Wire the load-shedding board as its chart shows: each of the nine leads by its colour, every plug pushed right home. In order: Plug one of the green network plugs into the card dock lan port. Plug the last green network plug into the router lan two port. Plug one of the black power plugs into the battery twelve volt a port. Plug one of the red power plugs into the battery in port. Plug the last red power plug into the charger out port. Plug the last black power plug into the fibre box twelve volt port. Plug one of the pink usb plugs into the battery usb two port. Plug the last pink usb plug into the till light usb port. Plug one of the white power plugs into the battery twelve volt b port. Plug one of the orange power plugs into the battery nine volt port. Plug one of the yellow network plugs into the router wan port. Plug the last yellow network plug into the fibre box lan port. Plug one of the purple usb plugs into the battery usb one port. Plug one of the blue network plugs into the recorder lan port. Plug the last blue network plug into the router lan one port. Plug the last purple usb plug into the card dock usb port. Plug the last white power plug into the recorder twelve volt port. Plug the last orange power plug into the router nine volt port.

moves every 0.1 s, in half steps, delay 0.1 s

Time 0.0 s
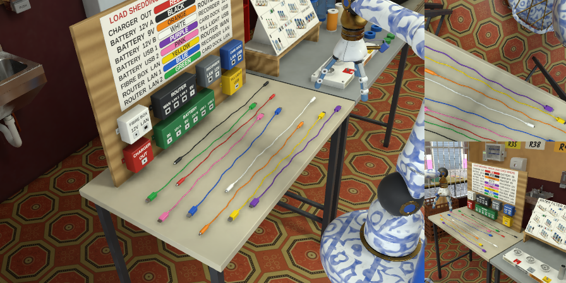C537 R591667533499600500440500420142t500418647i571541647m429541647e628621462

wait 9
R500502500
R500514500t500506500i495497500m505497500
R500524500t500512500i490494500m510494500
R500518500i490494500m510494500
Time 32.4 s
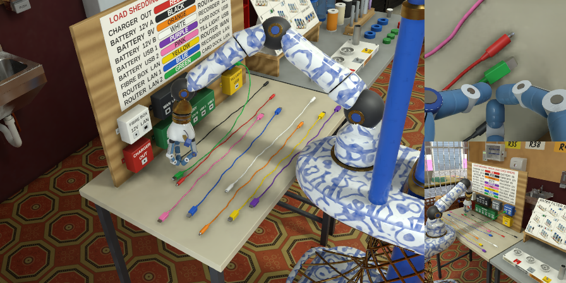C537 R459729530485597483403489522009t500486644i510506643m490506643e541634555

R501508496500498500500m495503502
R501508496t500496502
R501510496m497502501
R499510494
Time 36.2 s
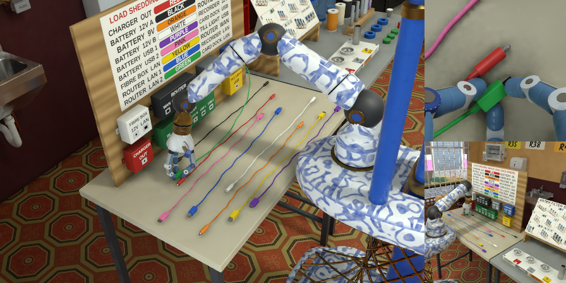C537 R457738527481596479403486522022t500481647i517510646m484509646e538639556

R498502496
R498502496497500500500t500505500
R498500499495500504500t500502499i498499499m502498499
R500500500491500508500t500506497i494496497m507495496
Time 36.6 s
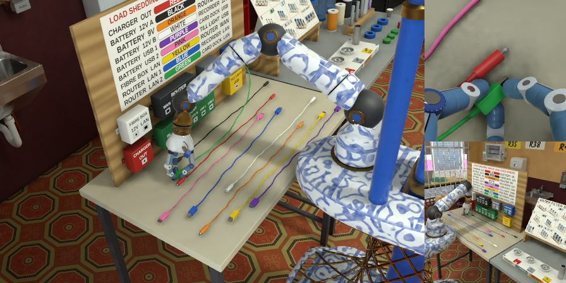C537 R456738526480595478404485522017t500484647i514509647m486509647e538639556

R502500501486500512500i493496496m508495495
R502498504485500513500t500508496i492495496m510494495
R502496504487500513500t500509496m510493495
R502490501491500508500i496498498m509492495
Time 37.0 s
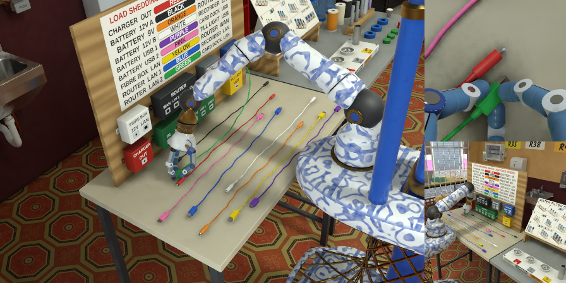C537 R456738526472591469405479523012t500485646i510506645m488509646e541640562

R502484501m507491495
R500480500m507490495
R500476500
R500484500
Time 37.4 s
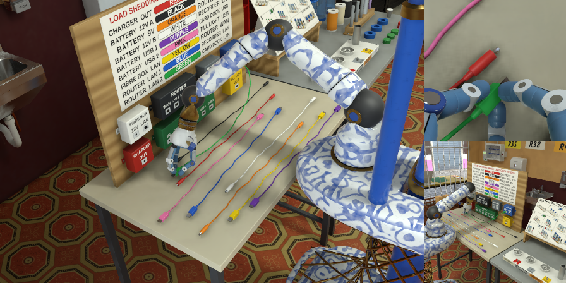C537 R457734526470589466406478524011t500485646i510506645m488509646e544640565

hold
Ri497498499m507490495
hold
hold
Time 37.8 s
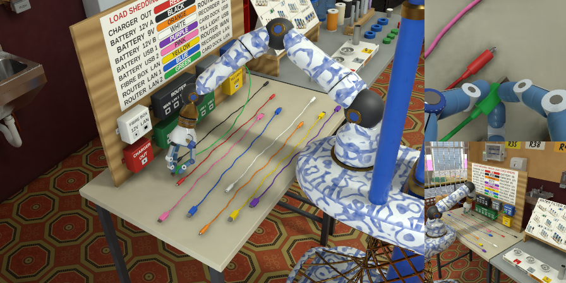C537 R456733526470589466406478524011t500485647i510506645m488508646e545639565

Rt500510496i498499500m506489495
Re505518519
Re509538537
R500498503e512550544
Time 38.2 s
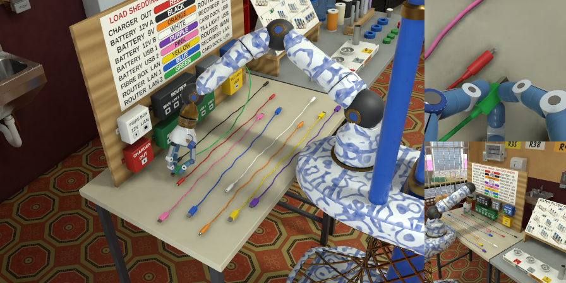C537 R457733526470589466405478524011t500485647i509506645m488508646e545640566

Re512556544
Re510560540
Rt499510494i500499499m507489494e509568537
R499498502e507566530
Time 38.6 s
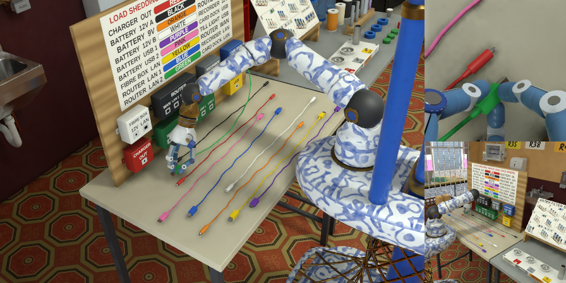C537 R457733526471590467405478524011t500485647i509506645m488508646e547652575

Re505538516
hold
hold
hold
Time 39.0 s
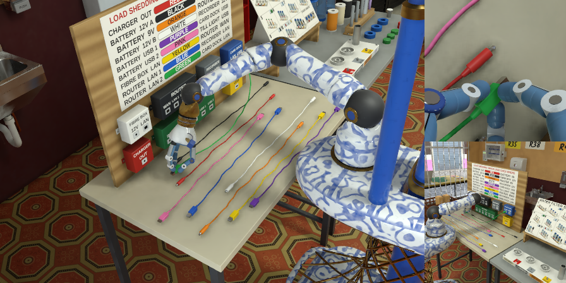C537 R456733526471589466405478524011t500486646i510506645m488508646e548661579

R502494501499508502500t499511495i499498500m509488494
R505486504498520503500t499512494i498498499m510487493
R511472509495532504500t499513494m510487492e530462510
R517462513494542505500t499513494e541444509
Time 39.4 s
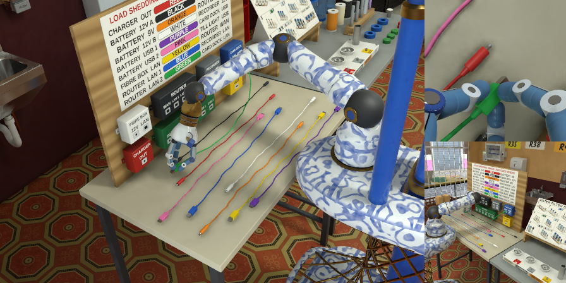C537 R457731527466589469409477534011t500486646i510506645m488508646e550658580

R525456524492550507500t499514493m511486491e552422502
R531452532492552507500t499515492i496497497m512485490e556410493
R538450539494552508500t499516492i494496497m514483489e559406482
R542452544494552508500t499516491i493495496m515483488
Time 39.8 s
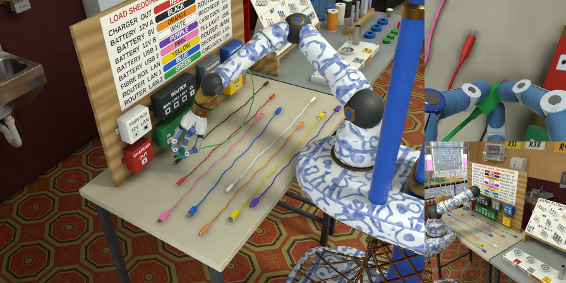C537 R462721533451585480429475566010t500486646i510506645m488508646e560642580

R544454548494552508500t499515492i494495497m513483489
R541454552494552508500t499515492i494496497e555410444
R540456553497552508500e550420438
R537458556498552509500e543432437
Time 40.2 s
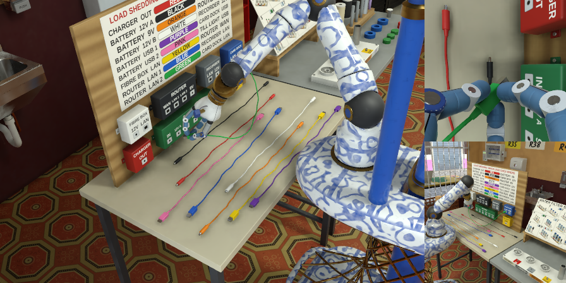C537 R472710545440580498463474589010t500486646i509505645m488508646e574620571

R533462556498554509500e535446441
R527466556498552509500t499516492i496496497e524462453
R515468557501550508500t499516492e513476467
R503472558501544508500t499516492
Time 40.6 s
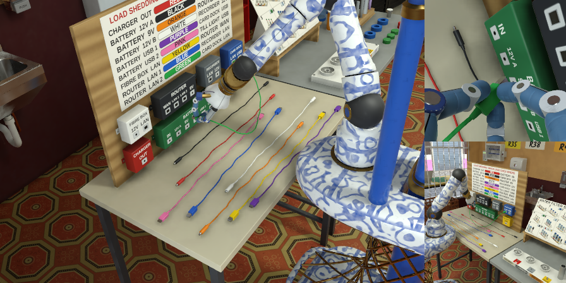C537 R478702558438575522501474596010t500486646i509505645m488508646e582608558

R490480553501530506500t499516492
R480486545502516501500t499514493i498498499m511485491
R480492530502506501500t499512494i500499500m510487493
R483498515t499511494m509487493
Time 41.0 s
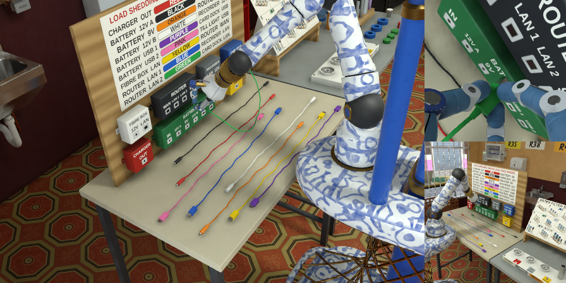C537 R476697569441573534521474594010t500486646i509505645m488508646e581608557

Rt499512494m511487492
Rt499513493
hold
hold
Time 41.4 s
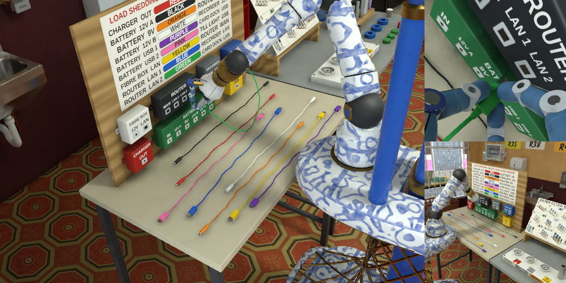C537 R474697570440573534521473594011t500486646i510506645m488508646e580609558

hold
R495496506504500498500
R489492511505500496500
R485490513506502495500
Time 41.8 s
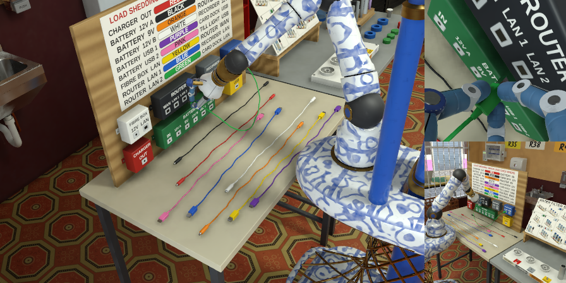C537 R474697571441573535521471594011t500486646i510506645m488508646e580609558

R485490513506502495500
R486494512
R488498509
R492498507
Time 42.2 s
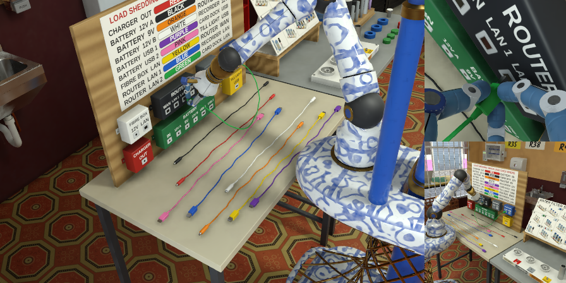C537 R470695574443573538521468592011t500486646i510506645m488508646e577610559

R494498505
hold
Rt499514493i498499499m513485490
R499500502t499515492i496498498m514484489
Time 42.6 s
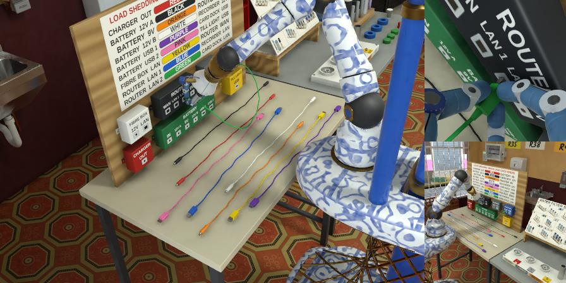C537 R470695575443573538521468592010t500486646i510505645m488508646e576611560

Rt499516492i494497497m515482488
R499500502502500501500t499515492i495497497m514483488
R499500502507500510500t499515492m514483489
R502500501515500519500t499515492e502496494
R502504501519500525500t499515492i496498498e503514522
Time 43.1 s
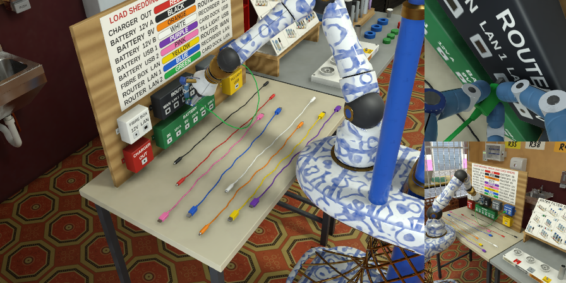C537 R469695575441571540521467592010t500486646i509505645m488508646e576611559

R500504500519498527500t499516492i498499500m514483489e510570596
R496498505520500530500t499514493i501500501m512484490e512614633
R496494509518502532500t499515492i500499500m514483489e504622614
R492496507513502520500t499515493i490494492m515486490e497584566
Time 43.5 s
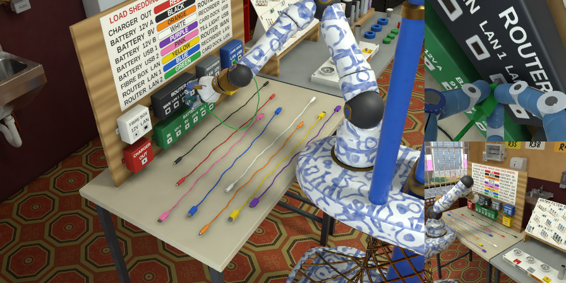C537 R469695575429552548528459587008t500486646i507504644m487507646e578623575

R492498507t499515493e497546530
R491498508t499515492e499528517
R490498510t499515492i501501500m514484489e497522513
R491500508t499515492i502501501
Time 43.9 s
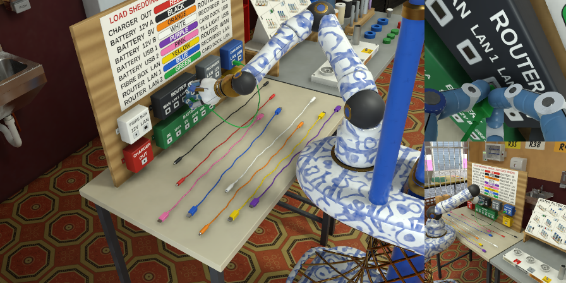C537 R469695575426544550532457584005t500485646i501500640m487507646e578636584

Rt499516492i502502502
Rt499516492
Rt499515492i495497497m515487490
hold
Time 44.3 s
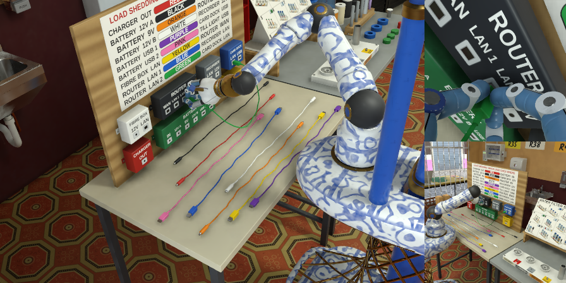C537 R468695575425544551532457584006t500485646i503502641m487506646e578637585

hold
Rt499515492i501501501m514485490
Rt499521488i496498497m520482484
R491502508t499529481i486492489m530478473e497514508
R490502510t499530480i484491486m532477471e497524513
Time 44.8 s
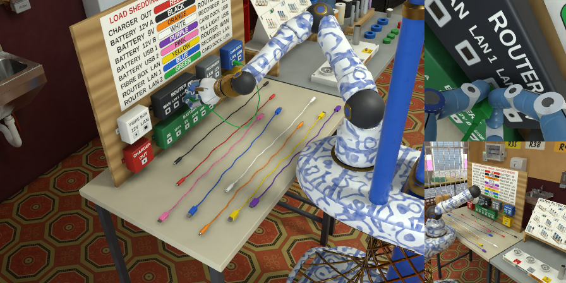C537 R468695575425543551532457584005t500485646i502501640m487507646e578637585

R487504510t498530480e497526513
R486504512t498529481e496526512
R485504513t500528482i481489482m533481473e496526512
R483502515e496526512
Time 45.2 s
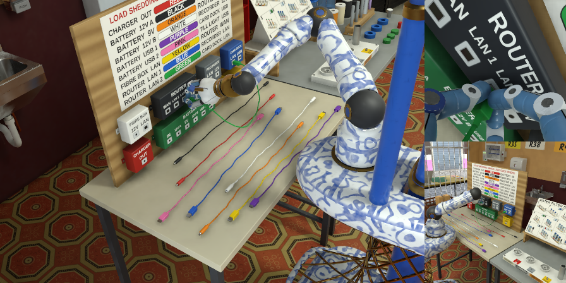C537 R468695575425543550532456584003t500487645i500501639m488507645e578641588

Re495516506
Rt500524485i488492490m525480476
R495508506500500500500t500516490i500499504m514487487
Rt500512493i504502507m509489491
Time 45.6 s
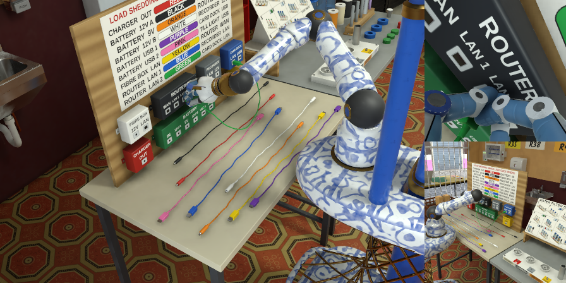C537 R466694577425543551532456584000t500495642i489494628m502505639e578644589

R495510506t500508495i508504509m505491495
Rt500503498i512506512m500493499
Rt500499500i516509514m495496502
Rt500496502i519511516m490498505
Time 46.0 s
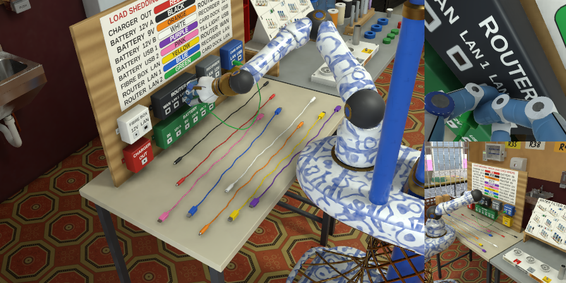C537 R467694577425543551532456584000t500495643i489494629m502506639e578644589

Rm491498504
hold
hold
Rt500502501i513507513m499495502
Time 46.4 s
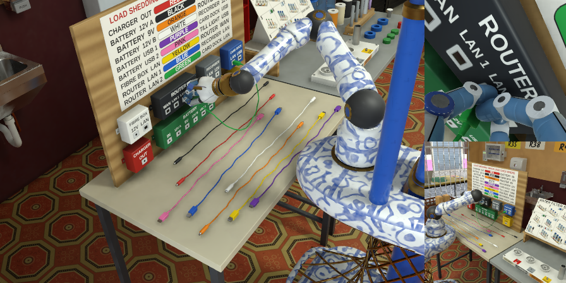C537 R467694577425542551532456584000t500493644i491495631m499506641e578644589

Rt500505500i511506512m501494501
Rm501494501
hold
hold
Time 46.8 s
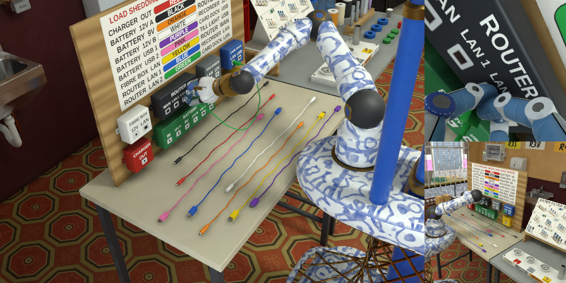C537 R467694576425542551533456584000t500494645i490495633m498506643e578644589

hold
Rt500505498
hold
R496502502500500500500
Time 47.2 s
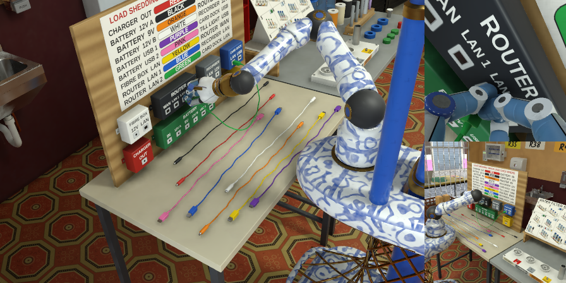C537 R467694576425542551533456584000t500493646i490496634m498506643e578644589

hold
hold
Ri511505509m502493498
R499500502500500500500
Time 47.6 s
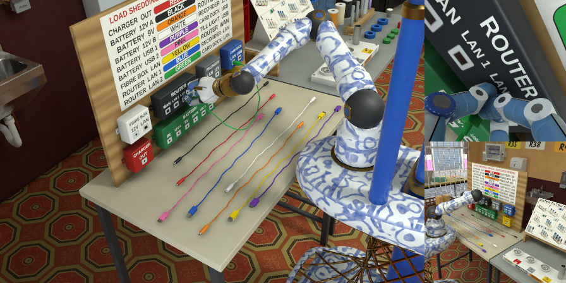C537 R467694576425542551533457584001t500493647i490496634m498507644e578644589

hold
Rm503493498
R499502502m502493498
Rt500507496i510504508m504493497
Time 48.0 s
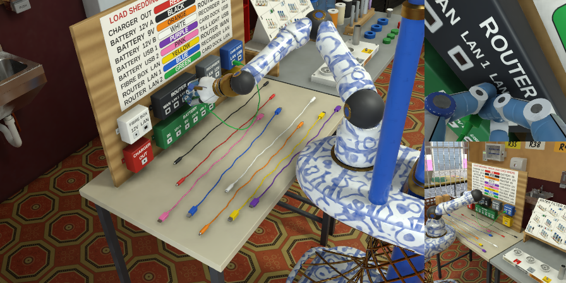C537 R467693576425541551533457584001t500492647i490496635m498507645e578644589

R499500502500500500500t500508496i509504507m505492496
Rt500506497i511505509m502493498
Rt500507497i511504508m503493497
Ri510504508m504493497
R498504503i511504508m504494497
R492508507500498497500t500500498i516508510m498498499e498514506
R490512510t500491499i524512511m489503501e497520508
R490512510500500497500t500487500i528514512m485505502e496514505
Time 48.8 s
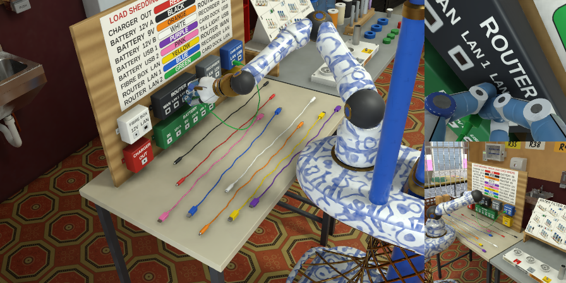C537 R467694576425542551533457584001t500492646i490496635m498507644e578645590

Rt500486501m483506504e498508503
R494508508500500497500t500488501m483505504
Rt500495500i513509505m485503504
Rt500499500i514510506m489502502
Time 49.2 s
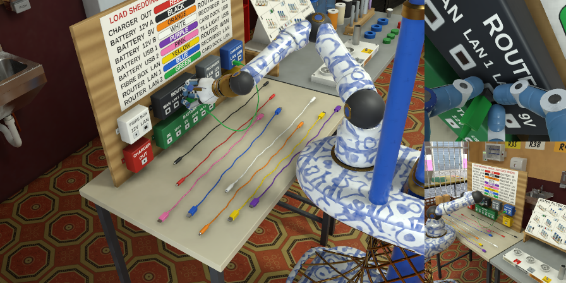C537 R467695576425542551532456584019t500477647i507503641m482512646e578647590

Rt500502500i516512507m498499501
Ri518513508m504499499e499512504
R496502505500502500500t500502500i520515509m506498499
R500504503503504502500i522516509m505499499e492516504
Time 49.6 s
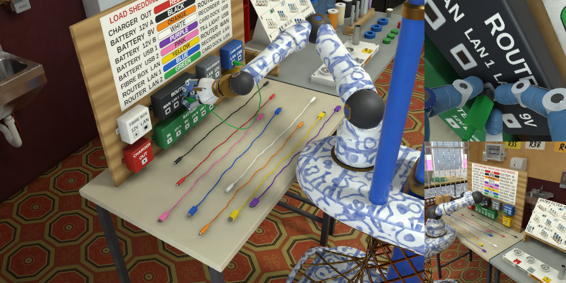C537 R467695576425543551532456584021t500478646i509504641m478512647e578648591

R507506498508508506500i524517510e485520503
R512508491511512511500i524517509e475536506
R516508489513514513500i522515507e469542504
R517510488513514513500e464532498
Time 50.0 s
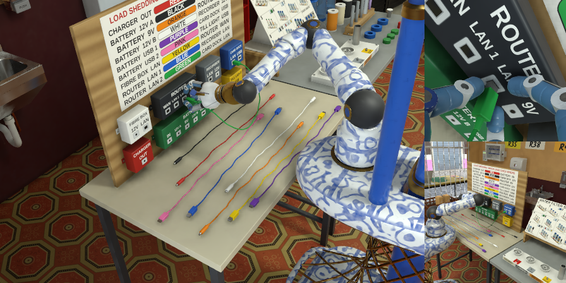C537 R470696575426534558540454579029t500479647i522514648m482511646e575653592

R518510486513514513500i511507502
R521510483513514513500i497498499
R519508482513514513500i487491496e459522488
R515504487511512509500i484489496e464522488
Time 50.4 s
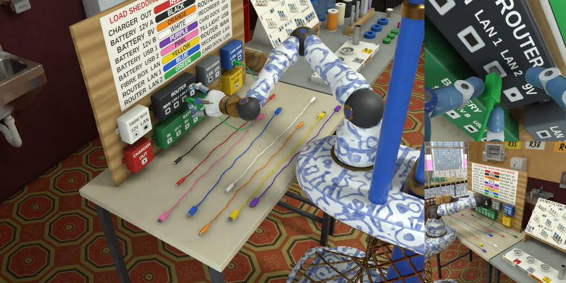C537 R474697572429521567552451570038t500479647i533521651m482511646e567658591

R510502490508508503500e476516492
hold
R501500498500502500500i497498499
hold
